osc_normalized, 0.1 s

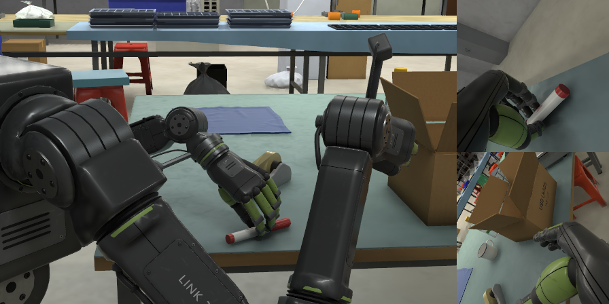R 466 -332 980, 57 79 -23, 73 -62 -28, 96, tips 15 -12 123, 21 106 124, 4 106 125, -13 107 122, -28 104 102. L 469 -138 766, 36 -23 -90, 26 96 -14, 11, tips 14 -35 123, 21 -62 125, 4 -61 124, -12 -57 122, -28 -59 109. Camera -339 -743 1220, 73 61 -30, 64 -77 1

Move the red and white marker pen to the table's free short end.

[0.000, 0.000, 0.000, 0.000, 0.000, 0.000, -1.00, 0.000, 0.000, 0.000, 0.000, 0.000, 0.000, 0.000, 0.000, 0.000, 0.000, 0.000, 0.000, 0.000, 0.000, 0.000, -0.001, -0.001, 0.046, 0.000, 0.000, 0.000, 1.00, 0.000, 0.000, 0.000, 0.000, 0.000, 0.000, 0.000, 0.000, 0.000, 0.000, 0.000, 0.000, 0.000, 0.000, 0.000]
